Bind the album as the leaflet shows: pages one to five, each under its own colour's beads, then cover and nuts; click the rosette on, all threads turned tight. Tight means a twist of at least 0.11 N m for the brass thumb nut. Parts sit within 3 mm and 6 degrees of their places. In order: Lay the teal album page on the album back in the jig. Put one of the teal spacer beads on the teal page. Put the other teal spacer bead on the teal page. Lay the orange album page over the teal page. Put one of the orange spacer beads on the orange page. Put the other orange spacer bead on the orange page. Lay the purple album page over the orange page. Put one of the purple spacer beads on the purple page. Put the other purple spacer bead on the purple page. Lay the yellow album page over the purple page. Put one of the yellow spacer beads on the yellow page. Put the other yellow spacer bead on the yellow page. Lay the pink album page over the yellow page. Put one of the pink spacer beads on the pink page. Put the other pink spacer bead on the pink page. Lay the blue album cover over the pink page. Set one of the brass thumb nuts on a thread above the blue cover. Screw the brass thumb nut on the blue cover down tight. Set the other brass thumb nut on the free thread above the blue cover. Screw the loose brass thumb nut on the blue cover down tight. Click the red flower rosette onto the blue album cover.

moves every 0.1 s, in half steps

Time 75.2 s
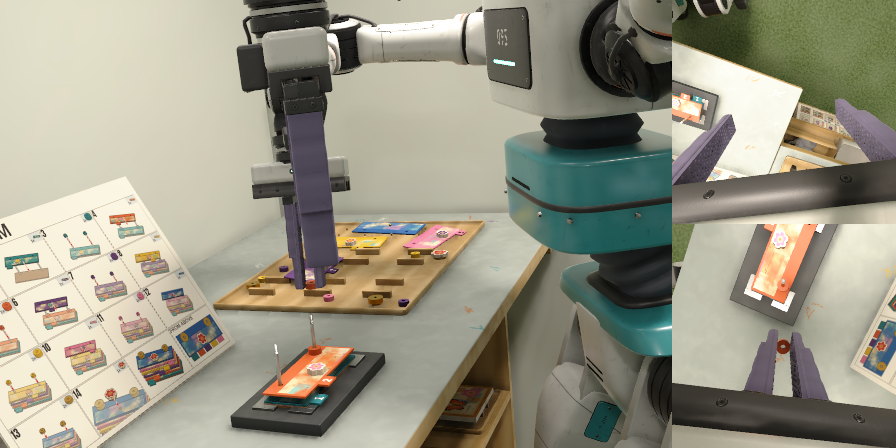C513 R479590532498598482401500515017e497511617 L490546426500600500509500400128e563476408

R476484398
R476486398
R476488398
R476488398
R477496406
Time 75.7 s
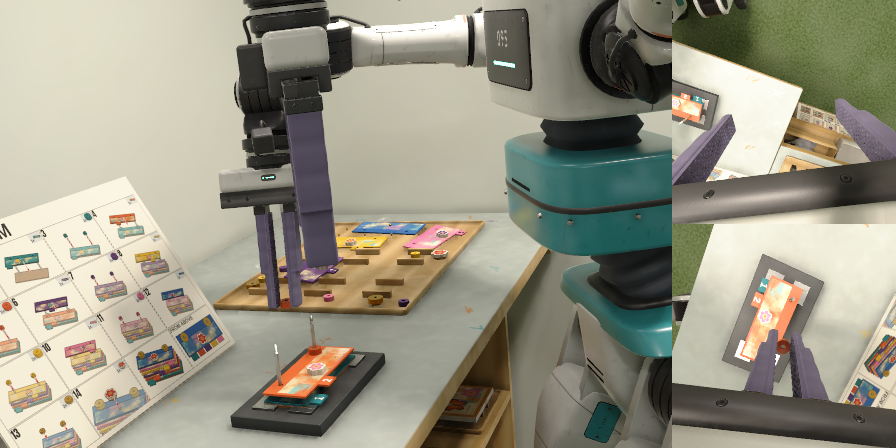C513 R473586504498598482401501515017e493512589 L490546426500600500509500400128e563476409

R480510420
R486522447
R492528477
R496524496
hold
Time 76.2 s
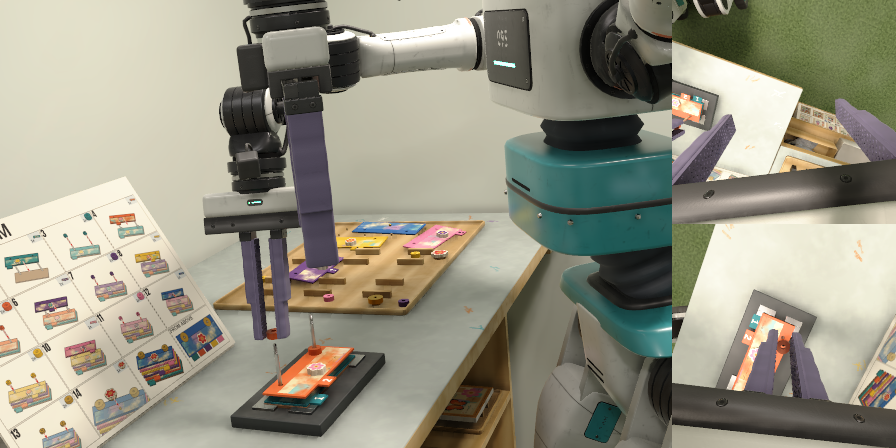C513 R470591492497598481401500515017e495516575 L490546426500600500509500400128e563476409

hold
hold
R500504502
R498510502
R498514500
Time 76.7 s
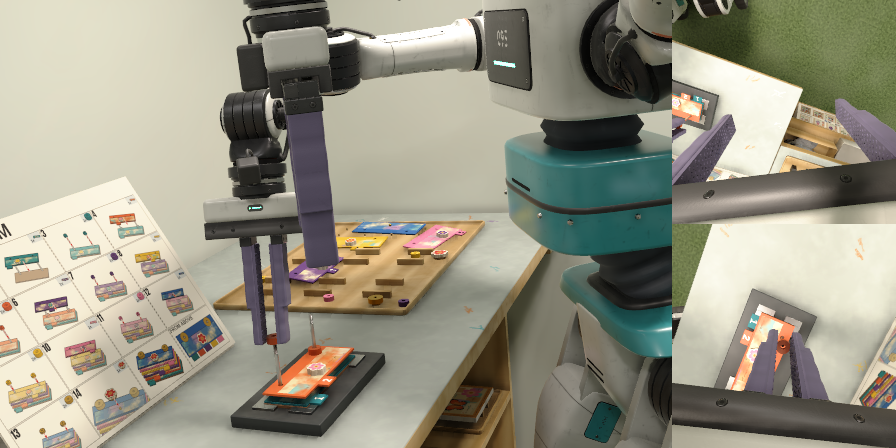C513 R469592492497598481401500515017e495516575 L490546426500600500509500400128e563476408

R500516498
R502524500
R500534500
R498542500
R500548500
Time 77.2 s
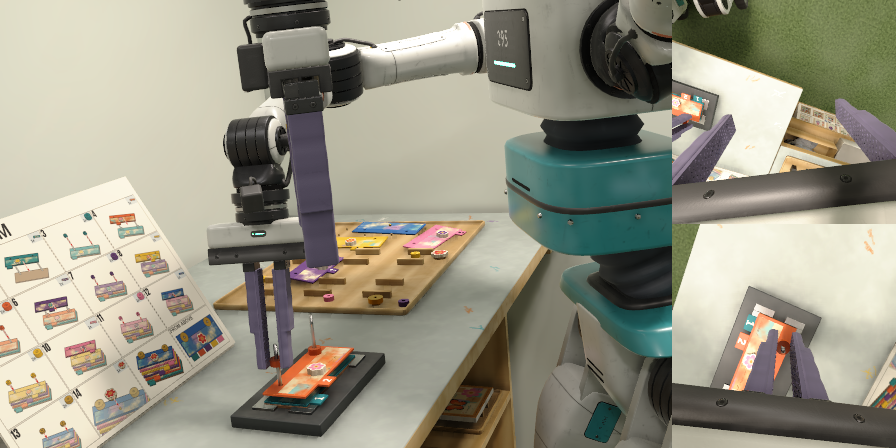C513 R469601492497598481401500515017e495521574 L490546426500600500509500400128e563476408

R500538500
R500528500
R500514500
hold
hold
R500500500500500500518
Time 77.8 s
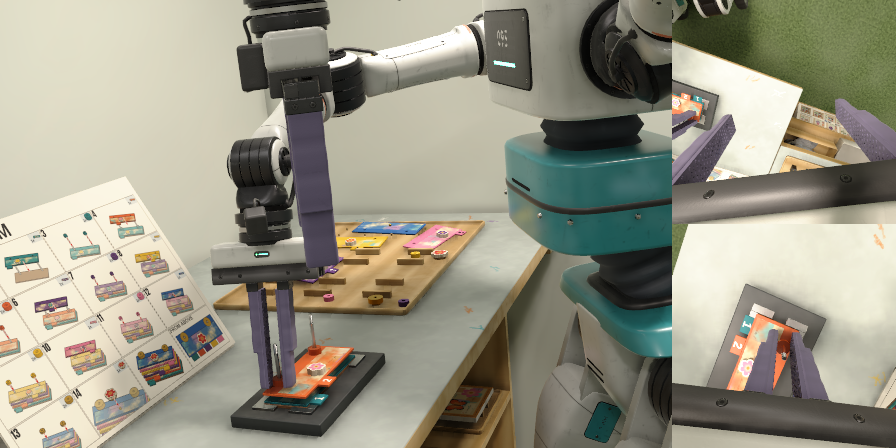C513 R470606492497598481401500515017e496524574 L490546426500600500509500400128e563476408

hold
hold
hold
hold
hold
R500496500
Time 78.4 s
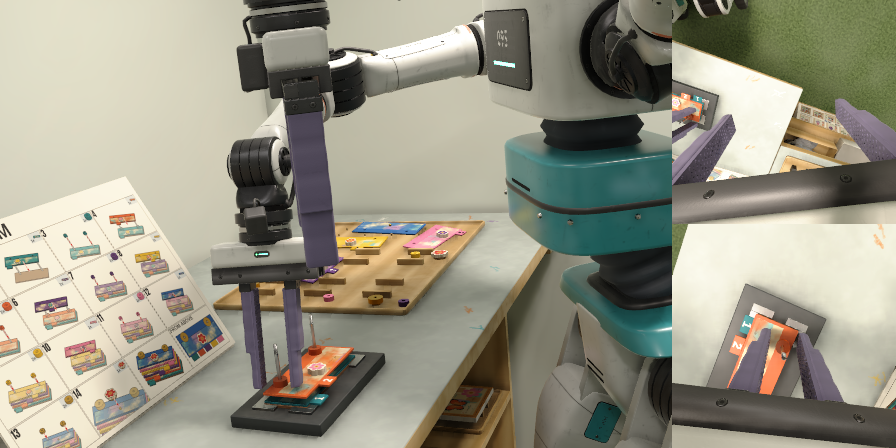C513 R470606492497598481401500515035e496524574 L490546426500600500509500400128e563476408

R500474500
R500446500
R499422508
R502418520
R504444554502500502500
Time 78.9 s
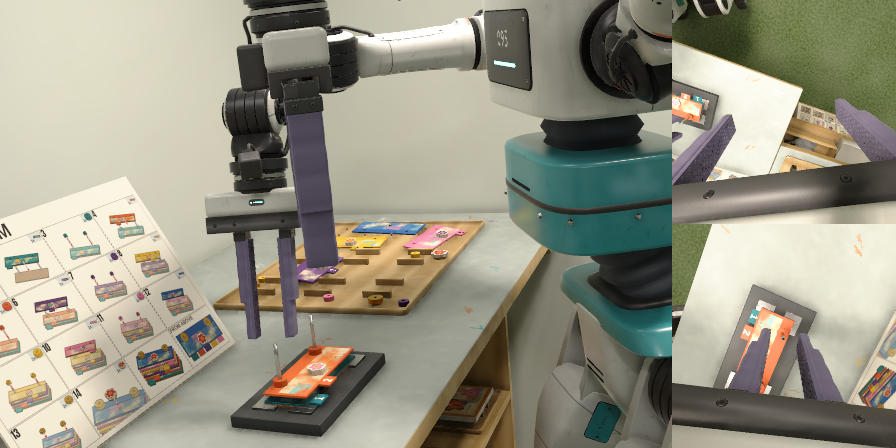C513 R470589495496598481401499515035e494516578 L490546426500600500509500400128e563476408

R505478587
R506500603502498502500
R506510605502498504500e502486600
R508514603
R508512603502500502500
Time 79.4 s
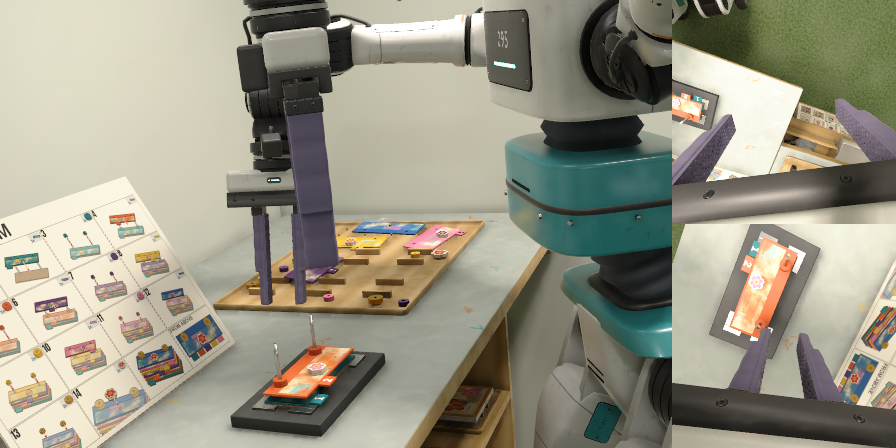C513 R472590523493598482401495514035e494511604 L490546426500600500509500400128e564477409

R506512603504500502500
R506514603504500502500
R506514603502498502500
R508512603502498502500
R508512603504500502500
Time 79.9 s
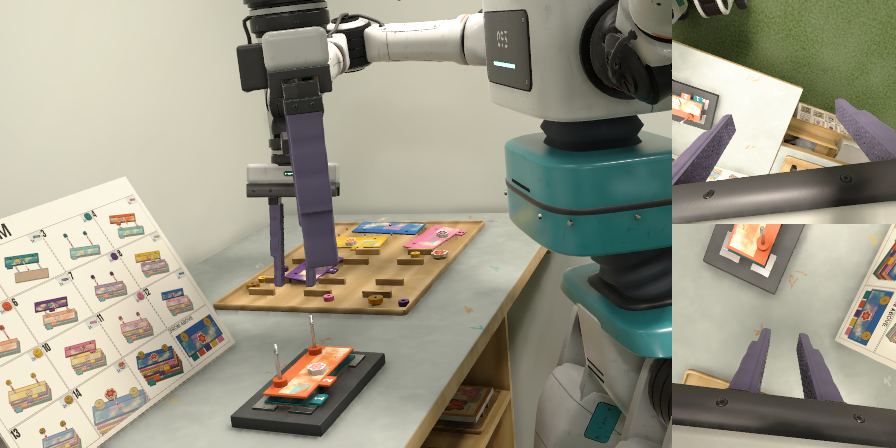C513 R474593551490598483401492513035e503512630 L490546426500600500509500400128e564477408

R506512603504500504500e550498576
R506512603
R506512601502500502500
R508514603502500502500
R508514603504500504500
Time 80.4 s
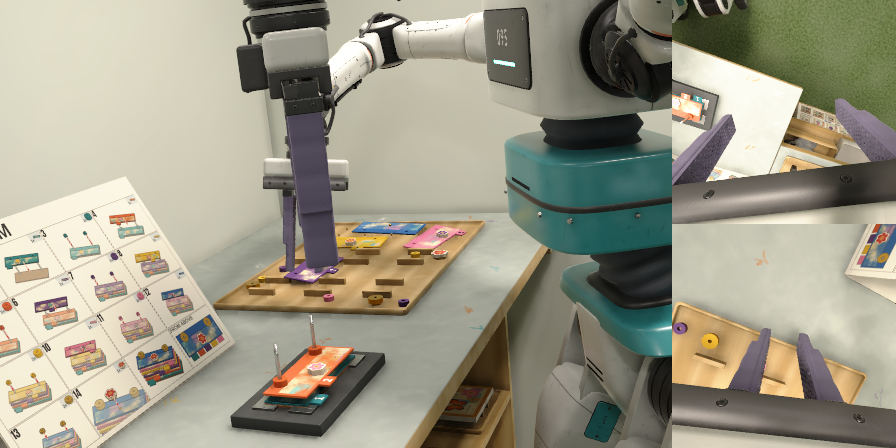C513 R475596580486598484402488513035e520514652 L490546426500600500509500400128e563476408

R506512601504500504500
R506512601
R506512603502500502500
R506512603502500504500
R506512603504498504500
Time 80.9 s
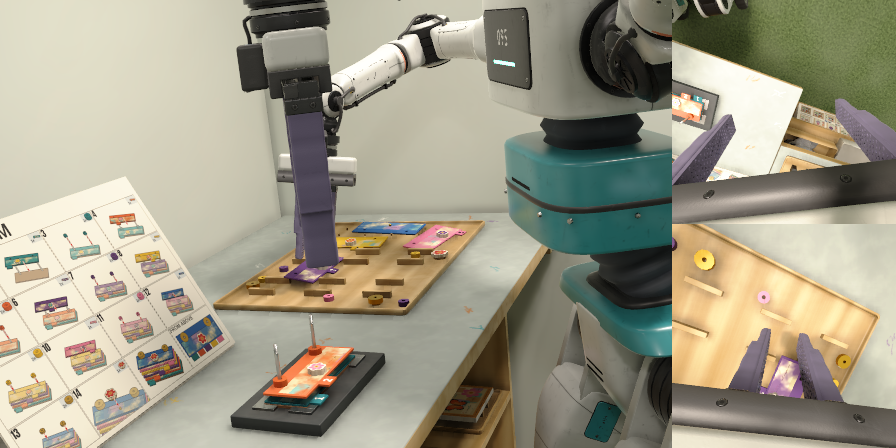C513 R477600608483597486402484512035e542516665 L490546426500600500509500400128e563476408

R506512601504500504500
R505510595502500504500
R505510587502500502500
R505508569502500502500
R502506548
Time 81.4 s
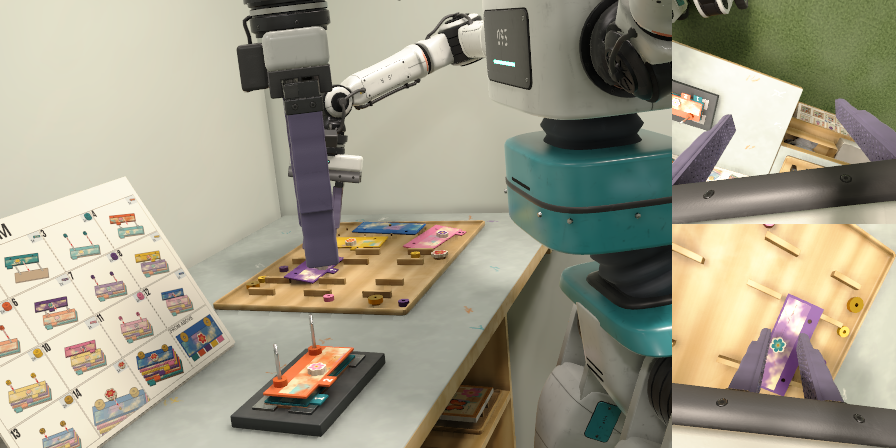C513 R479602631480597487402481512035e558518669 L490546426500600500509500400128e563476408

R500502524
R500500506502500500500
R500500500
hold
R500504500
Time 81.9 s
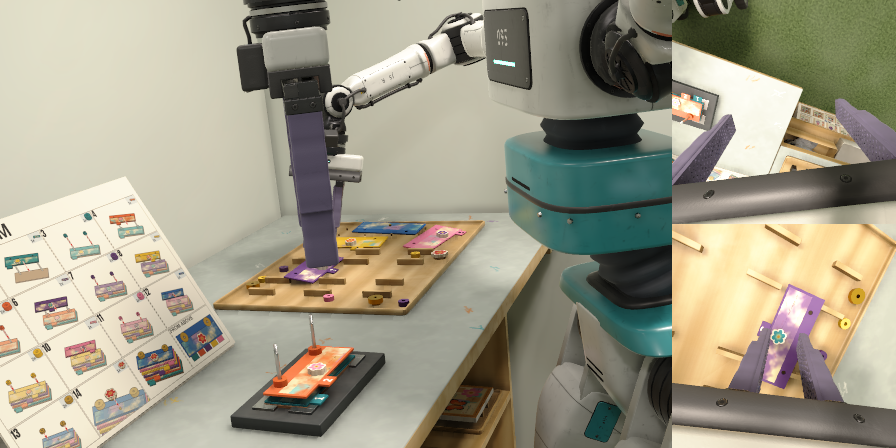C513 R479603633480597488403481512035e560518670 L490546426500600500509500400128e563476408

R500522500
R500540500
R500542500
R500532502
R500516500
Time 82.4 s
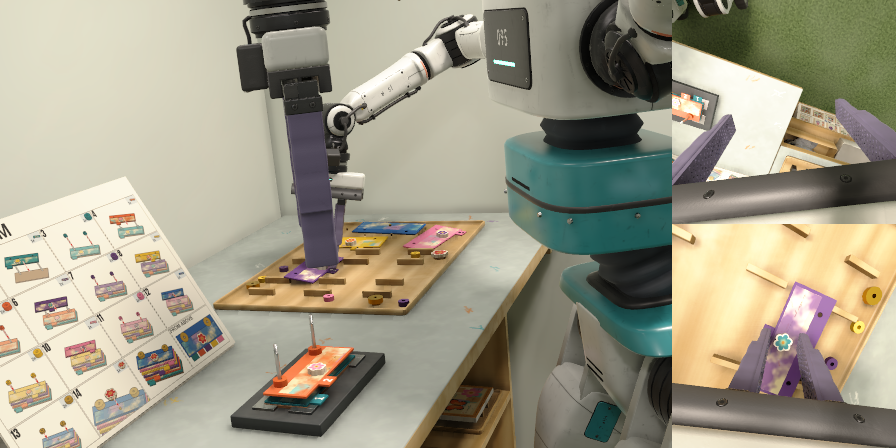C513 R479611633480597488402481512035e557518669 L490546426500600500509500400128e563476408

R500504500
hold
hold
R500500500500500500482
hold
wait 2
